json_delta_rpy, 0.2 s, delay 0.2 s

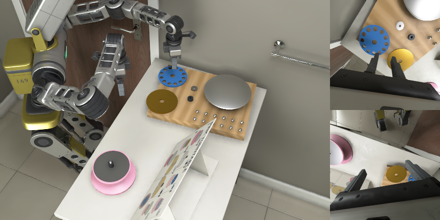R 321 -138 233, 0 0 -100, 0 100 0, 110. L 560 3 172, 0 0 -100, -1 -100 0, 34. Base. Camera 357 -1187 1307, 9 63 -77, 99 -14 -1

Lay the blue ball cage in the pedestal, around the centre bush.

{"right": {"position": {"x": 0.1, "y": -0.4, "z": 0.0}}, "base": {"forward": 0.0, "left": 0.0, "turn_left": 4.0}}
